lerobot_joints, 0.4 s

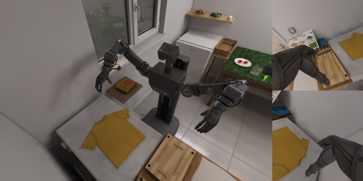R joints 157 36 -131 86 -63 71 -143, 526 -212 1221, 0 0 -100, 100 0 0, 81, tips 13 -10 103, 18 89 104, 3 90 105, -11 90 102, -24 88 86. L joints 22 121 9 98 129 -75 27, 394 379 1220, 2 -33 -94, -99 -13 2, 81, tips 13 10 103, 18 -89 104, 3 -90 105, -11 -90 102, -24 -88 86. Torso joints 625. Base. Camera 876 364 1843, -52 -45 -72, -63 77 -3
{"right_j1.pos": 157.2, "right_j2.pos": 36.2, "right_j3.pos": -131.1, "right_j4.pos": 86.4, "right_j5.pos": -63.1, "right_j6.pos": 71.5, "right_j7.pos": -143.1, "right_grip.pos": 100, "right_thumb_x.pos": 12.5, "right_thumb_y.pos": -10.4, "right_thumb_z.pos": 103.3, "right_index_x.pos": 17.8, "right_index_y.pos": 89.0, "right_index_z.pos": 104.3, "right_middle_x.pos": 3.3, "right_middle_y.pos": 89.6, "right_middle_z.pos": 105.3, "right_ring_x.pos": -10.6, "right_ring_y.pos": 89.9, "right_ring_z.pos": 102.2, "right_little_x.pos": -23.7, "right_little_y.pos": 87.8, "right_little_z.pos": 85.8, "left_j1.pos": 22.1, "left_j2.pos": 121.0, "left_j3.pos": 9.2, "left_j4.pos": 98.3, "left_j5.pos": 129.4, "left_j6.pos": -75.1, "left_j7.pos": 27.4, "left_grip.pos": 100, "left_thumb_x.pos": 12.6, "left_thumb_y.pos": 10.3, "left_thumb_z.pos": 103.3, "left_index_x.pos": 17.7, "left_index_y.pos": -89.0, "left_index_z.pos": 104.3, "left_middle_x.pos": 3.4, "left_middle_y.pos": -89.5, "left_middle_z.pos": 105.2, "left_ring_x.pos": -10.6, "left_ring_y.pos": -90.1, "left_ring_z.pos": 102.1, "left_little_x.pos": -23.7, "left_little_y.pos": -87.9, "left_little_z.pos": 85.7, "t1.pos": 624.5, "forward.pos": 0.0, "left.pos": 0.0, "turn_left.pos": 0.0}

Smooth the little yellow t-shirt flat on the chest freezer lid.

{"right_j1.pos": 157.2, "right_j2.pos": 36.1, "right_j3.pos": -131.1, "right_j4.pos": 86.3, "right_j5.pos": -63.1, "right_j6.pos": 71.4, "right_j7.pos": -143.2, "right_grip.pos": 100, "right_thumb_x.pos": 12.5, "right_thumb_y.pos": -10.3, "right_thumb_z.pos": 103.3, "right_index_x.pos": 17.8, "right_index_y.pos": 89.0, "right_index_z.pos": 104.3, "right_middle_x.pos": 3.3, "right_middle_y.pos": 89.6, "right_middle_z.pos": 105.3, "right_ring_x.pos": -10.6, "right_ring_y.pos": 89.9, "right_ring_z.pos": 102.2, "right_little_x.pos": -23.7, "right_little_y.pos": 87.8, "right_little_z.pos": 85.8, "left_j1.pos": 43.5, "left_j2.pos": 97.3, "left_j3.pos": -18.0, "left_j4.pos": 108.9, "left_j5.pos": 121.2, "left_j6.pos": -69.8, "left_j7.pos": 26.0, "left_grip.pos": 100, "left_thumb_x.pos": 12.6, "left_thumb_y.pos": 10.3, "left_thumb_z.pos": 103.3, "left_index_x.pos": 17.7, "left_index_y.pos": -89.0, "left_index_z.pos": 104.3, "left_middle_x.pos": 3.4, "left_middle_y.pos": -89.5, "left_middle_z.pos": 105.2, "left_ring_x.pos": -10.6, "left_ring_y.pos": -90.1, "left_ring_z.pos": 102.1, "left_little_x.pos": -23.7, "left_little_y.pos": -87.9, "left_little_z.pos": 85.7, "t1.pos": 624.2, "forward.pos": 0.1, "left.pos": -0.1, "turn_left.pos": 0.0}
